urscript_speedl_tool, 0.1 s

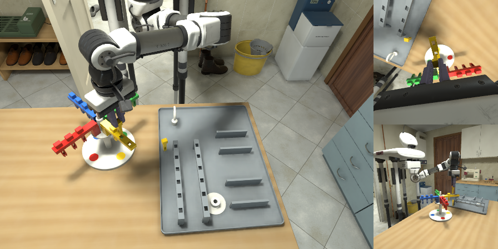R -162 515 424, -1 100 1, -64 0 -77, 14. Base. Camera 761, 4 78 63, 100 -5 0

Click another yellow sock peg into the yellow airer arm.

speedl(in_tool([0.008, 0.012, 0.029, 0.00, 0.00, 0.00]), a=5)
rq_move(255)
set_base([0.000, 0.000, 0.00])
